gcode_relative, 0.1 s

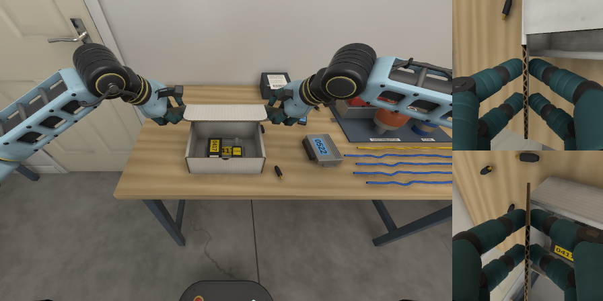R 547 -138 168, 53 30 -79, -84 2 -55, 0, tips 19 -7 131, 19 8 131, -19 6 130, -19 -8 130. L 547 141 168, 52 -31 -79, -84 -1 -55, 1, tips 18 7 131, 19 -10 131, -19 -9 132, -19 8 131. Base. Head 0 50. Camera 130 0 498, 64 0 -77, 0 -100 0

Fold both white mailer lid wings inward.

T1 G91 G1 X-1.4 Y0.0 Z0.4 A2.1 B4.3 C-3.7 S0.0
T2 G91 G1 X-0.5 Y-1.1 Z-0.6 A-2.1 B4.2 C4.1 S0.0
T2 M100 (thumb) 0.0 -4.1 -1.0
T2 M100 (index) 0.0 5.0 -2.0
T2 M100 (middle) 0.0 6.4 -2.9
T2 M100 (ring) 0.0 -5.4 -1.9
